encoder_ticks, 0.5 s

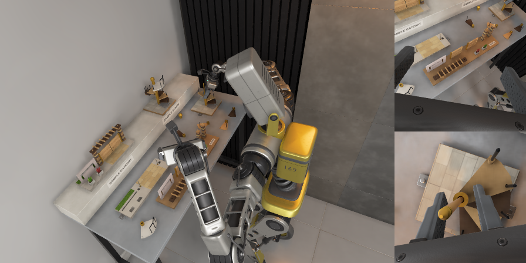R joints 82 63 -87 69 -80 61 -28, 570 -425 97, 39 22 -89, 50 -87 1, 34. L joints 56 102 12 109 -40 92 -6, 250 313 510, 59 -56 -58, -72 -70 -6, 110. Torso joints 424. Base. Camera -150 780 1153, 41 -59 -70, -88 -46 -12
2983,2768,1062,2833,1139,2741,1728,34,2680,3207,2187,3283,1597,3097,1981,110,424,0,0,2048

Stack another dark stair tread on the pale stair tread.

3008,2821,1068,2906,1125,2768,1767,34,2681,3207,2187,3283,1597,3097,1982,110,424,0,0,2048
